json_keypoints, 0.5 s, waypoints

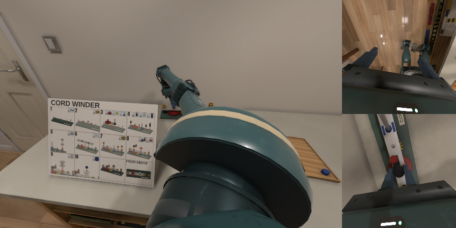R 344 -738 81, -28 -9 -96, -32 95 1, 26. L 306 294 338, 0 0 -100, 0 -100 0, 110. Base. Head -66 34. Camera 66 -81 491, 34 -75 -56, -91 -41 0
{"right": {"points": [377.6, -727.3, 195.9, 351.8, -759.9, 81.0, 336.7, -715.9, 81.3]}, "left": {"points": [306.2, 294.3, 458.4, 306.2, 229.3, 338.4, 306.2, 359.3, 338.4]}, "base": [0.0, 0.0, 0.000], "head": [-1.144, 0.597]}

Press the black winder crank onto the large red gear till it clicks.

{"right": {"points": [377.6, -727.2, 183.8, 349.9, -754.6, 68.9, 338.4, -720.9, 69.2]}, "left": {"points": [306.1, 294.2, 458.4, 306.1, 229.2, 338.4, 306.1, 359.2, 338.4]}, "base": [0.2, 0.0, 0.000]}
